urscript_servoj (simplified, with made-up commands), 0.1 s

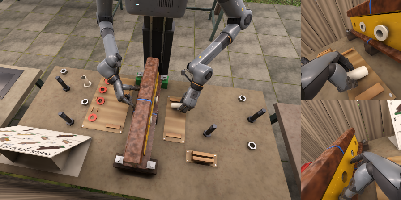R joints -17 21 -24 117 48 -38 34, 440 -47 114, -2 87 -50, 99 -3 -11, 66, tips 17 -10 123, 28 100 125, 6 44 75, -13 40 67. L joints -16 49 -37 116 7 -35 56, 410 194 40, -1 -27 -96, -100 5 0, 24, tips 16 -22 124, 25 -64 125, 6 -61 125, -13 -40 62. Torso joints 772. Base. Camera 840 87 795, -51 -8 -86, -15 99 0
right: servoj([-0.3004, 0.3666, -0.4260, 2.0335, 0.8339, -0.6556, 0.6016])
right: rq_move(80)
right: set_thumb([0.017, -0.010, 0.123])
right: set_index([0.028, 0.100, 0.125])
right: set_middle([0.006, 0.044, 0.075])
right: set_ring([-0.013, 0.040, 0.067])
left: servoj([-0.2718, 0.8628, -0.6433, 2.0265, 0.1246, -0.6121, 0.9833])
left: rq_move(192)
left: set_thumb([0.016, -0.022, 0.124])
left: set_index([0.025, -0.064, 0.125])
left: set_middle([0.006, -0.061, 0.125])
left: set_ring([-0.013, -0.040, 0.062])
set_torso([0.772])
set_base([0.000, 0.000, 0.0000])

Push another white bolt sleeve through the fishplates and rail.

right: servoj([-0.2835, 0.3724, -0.4446, 2.0289, 0.8514, -0.6662, 0.5872])
right: rq_move(119)
right: set_thumb([0.016, -0.011, 0.122])
right: set_index([0.028, 0.087, 0.128])
right: set_middle([0.006, 0.044, 0.074])
right: set_ring([-0.013, 0.039, 0.068])
left: servoj([-0.2770, 0.8946, -0.6308, 2.0687, 0.1456, -0.6294, 0.9909])
left: rq_move(231)
left: set_thumb([0.019, -0.043, 0.119])
left: set_index([0.024, -0.053, 0.122])
left: set_middle([0.006, -0.051, 0.121])
left: set_ring([-0.013, -0.040, 0.060])
set_base([0.000, 0.000, 0.0003])
